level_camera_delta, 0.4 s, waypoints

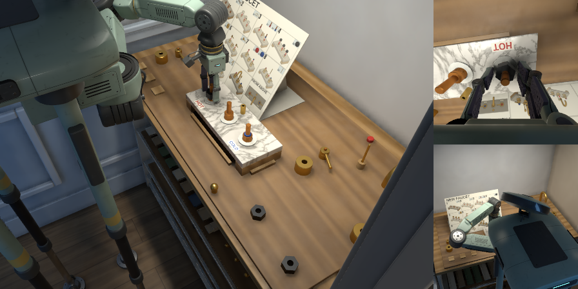R -16 736 911, 0 100 0, -38 0 92, 48. Base. Camera 838, 0 73 68, 100 0 0

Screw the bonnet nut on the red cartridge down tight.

R500500500500390500500 B500500500
